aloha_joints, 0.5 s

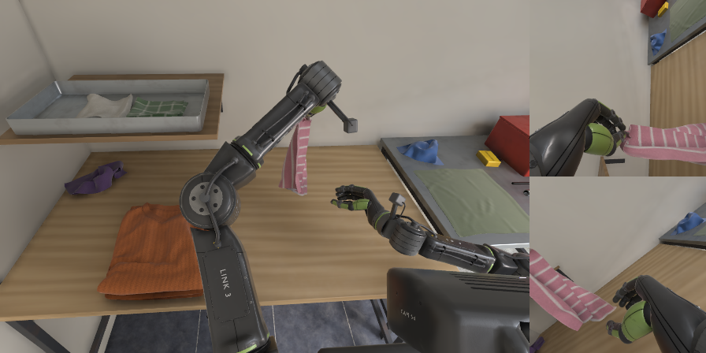R joints 68 42 -69 125 12 -62 148, 539 -31 195, 49 83 -27, 86 -51 -1, 32, tips 15 23 125, 21 70 126, 4 71 125, -13 71 122, -27 73 109. L joints 124 17 -85 64 78 -71 -4, 627 71 423, 52 31 -80, -69 71 -17, 0, tips 19 -46 122, 23 -59 126, 4 -50 123, -13 -48 122, -28 -51 109. Torso joints 299. Base. Camera -46 230 777, 76 -6 -65, -6 -100 1
[2.171, 0.304, -1.489, 1.124, 1.368, -1.238, -0.062, 0.00, 0.019, -0.046, 0.122, 0.023, -0.059, 0.126, 0.004, -0.050, 0.123, -0.013, -0.048, 0.122, -0.028, -0.051, 0.109, 1.187, 0.734, -1.210, 2.175, 0.210, -1.086, 2.582, 0.34, 0.015, 0.023, 0.125, 0.021, 0.070, 0.126, 0.004, 0.071, 0.125, -0.013, 0.071, 0.122, -0.027, 0.073, 0.109, 0.299, 0.000, 0.000, 0.000]

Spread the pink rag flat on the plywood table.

[2.182, 0.260, -1.537, 1.126, 1.291, -1.282, 0.090, 0.00, 0.019, -0.068, 0.110, 0.020, -0.038, 0.118, 0.004, -0.047, 0.121, -0.013, -0.048, 0.122, -0.028, -0.051, 0.109, 1.221, 0.498, -1.263, 2.187, 0.096, -1.528, 2.647, 0.36, 0.015, 0.022, 0.125, 0.021, 0.071, 0.126, 0.004, 0.071, 0.125, -0.013, 0.072, 0.122, -0.027, 0.074, 0.109, 0.300, 0.000, 0.000, 0.000]
